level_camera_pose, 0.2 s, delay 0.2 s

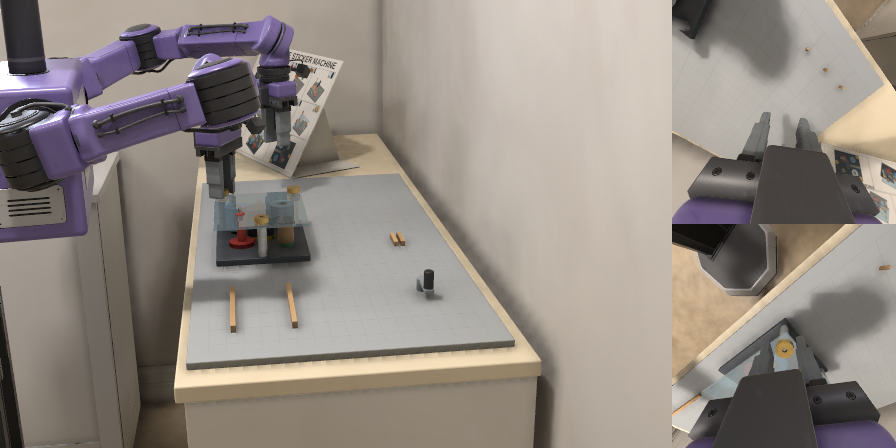R -225 474 1628, 0 100 0, 36 0 93, 34. L -134 431 1857, 0 100 0, -62 1 79, 39. Base. Camera 574, -1 32 95, 100 2 0
R444618657500600500536500593034 L467608714500600500438501579039 B500500500

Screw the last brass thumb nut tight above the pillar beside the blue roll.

R444619657500600500437500578034 L466608714
